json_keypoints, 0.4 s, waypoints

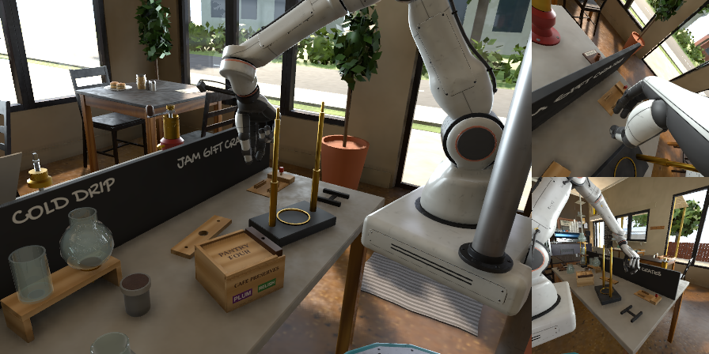R 594 145 938, -11 5 -99, 44 -89 -10, 28, tips 22 42 176, 34 92 178, 9 92 178, -14 57 94, -30 55 84. Base. Camera -212 884 1322, 66 -65 -38, -69 -72 4
{"arm": {"points": [607.6, 138.6, 1056.7, 583.3, 166.4, 940.0, 604.8, 123.4, 935.3], "thumb": [21.7, 42.2, 175.9], "index": [33.6, 91.7, 177.8], "middle": [9.2, 91.7, 177.6], "ring": [-13.7, 57.4, 93.6], "little": [-30.5, 55.4, 84.1]}, "base": [0.0, 0.0, 0.000]}

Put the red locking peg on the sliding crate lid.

{"arm": {"points": [648.8, 6.1, 1039.4, 618.9, 23.7, 921.9, 649.2, -15.1, 918.7], "thumb": [21.8, 41.9, 176.0], "index": [33.6, 91.8, 177.8], "middle": [9.1, 91.8, 177.6], "ring": [-13.8, 57.5, 93.5], "little": [-30.2, 55.4, 84.1]}}
